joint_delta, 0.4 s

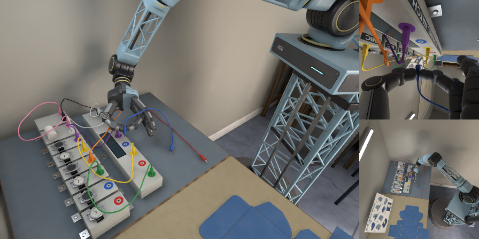R joints 5 73 -13 79 75 81 112, 782 81 114, -2 89 -45, -100 -6 -7, 3, tips 0 -16 159, 30 92 177, 0 11 161, -30 92 177. Torso joints 693. Base. Camera 756 662 612, -22 -76 -61, -97 21 9

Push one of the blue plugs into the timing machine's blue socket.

R502510500489497504511497t500513492i500503500m500481488r500503499 B500500500
